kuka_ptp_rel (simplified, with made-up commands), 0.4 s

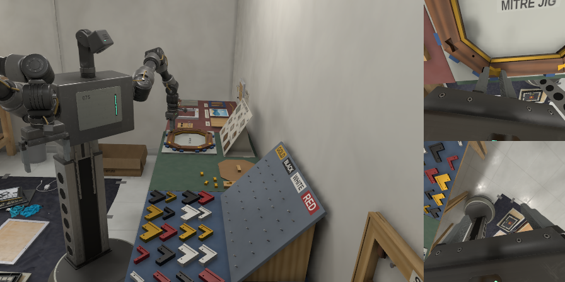R joints 146 45 -132 113 -78 34 147, 450 -374 1171, 0 0 -100, 0 -100 0, 110. L joints 60 134 -135 94 -22 18 -102, -159 691 868, 0 -1 -100, 45 -89 1, 23. Torso joints 757. Base. Camera 1445 -761 1643, -61 70 -37, 74 67 5

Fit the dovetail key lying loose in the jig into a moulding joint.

R: PTP_REL {A1 -0.13, A2 0.28, A3 -0.34, A4 -0.43, A5 -0.02, A6 -0.14, A7 -0.71}
L: PTP_REL {A1 1.06, A2 -0.13, A3 -2.62, A4 -2.21, A5 1.93, A6 0.88, A7 -4.85}
L: GRIP(20.2)
